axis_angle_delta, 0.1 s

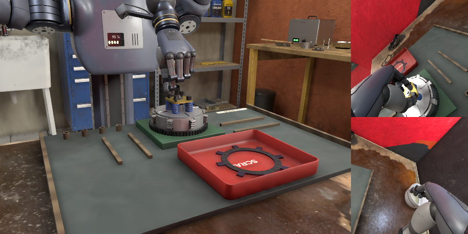R 460 -346 297, 0 0 -100, 92 -39 0, 96, tips 15 -12 123, 21 106 124, 4 106 125, -13 107 122, -28 104 102. L 434 25 115, 0 -1 -100, -100 2 0, 5, tips 15 -32 124, 15 -61 126, 6 -44 74, -10 -40 66, -21 -39 60. Camera 1060 -232 268, -87 38 -31, 40 92 2

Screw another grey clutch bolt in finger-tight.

right position: 0.1 0.1 0.0
left position: 0.0 0.1 -0.2; rotation: 0.01 0.01 1.00 27.0; gripper: 0.5; thumb: 0.0 0.0 0.0; index: 0.0 0.0 0.0; middle: 0.0 0.0 0.0; ring: 0.0 0.0 -0.1; little: 0.0 0.0 0.0
